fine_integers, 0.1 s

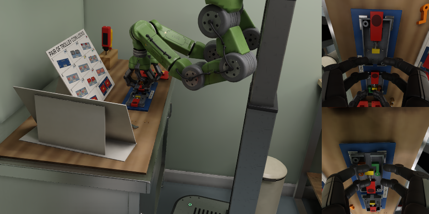R 418 -111 38, -2 20 -98, -99 -16 -2, 27, tips 18 -19 130, 18 24 131, -18 19 131, -18 -18 131. L 409 46 72, 2 -11 -99, 99 16 1, 28, tips 18 22 131, 18 -22 131, -18 -22 130, -18 22 130. Base. Camera -38 1408 621, 22 -88 -41, -96 -27 6
41783,-11076,3832,-22750,19367,2198,2689,1847,-1888,13039,1842,2401,13056,-1842,1858,13087,-1842,-1837,13082,40854,4643,7195,19835,23187,-1016,2823,1842,2235,13101,1842,-2188,13081,-1842,-2196,13034,-1842,2182,13041,0,0,0

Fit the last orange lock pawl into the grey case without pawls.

41784,-11093,4873,-22750,19368,2195,2138,1847,-1879,13039,1842,1851,13058,-1842,1872,13080,-1842,-1792,13071,40849,4651,7196,19835,23187,-1016,2855,1842,2281,13098,1842,-2198,13075,-1842,-2141,13040,-1842,2140,13108,1,13,2
